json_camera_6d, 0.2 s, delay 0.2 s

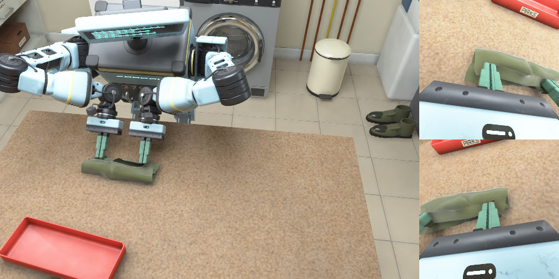R -367 50 1300, -13 99 -9, -99 -12 12, 2. L -218 67 1275, -12 99 -8, -99 -11 10, 2. Base. Camera 995, 1 -71 -70
{"right": {"position": [-0.367, 0.050, 1.300], "rotation": [-0.104, -0.104, -0.989, -0.986, -0.118, 0.116], "gripper": 0.002}, "left": {"position": [-0.218, 0.067, 1.275], "rotation": [-0.088, -0.095, -0.992, -0.989, -0.115, 0.098], "gripper": 0.002}, "base": [0.000, 0.000, 0.000]}

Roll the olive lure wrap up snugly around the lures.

{"right": {"position": [-0.367, 0.057, 1.312], "rotation": [-0.103, -0.101, -0.990, -0.986, -0.121, 0.115], "gripper": 0.003}, "left": {"position": [-0.217, 0.073, 1.286], "rotation": [-0.090, -0.097, -0.991, -0.989, -0.112, 0.101], "gripper": 0.002}, "base": [0.000, 0.000, 0.000]}
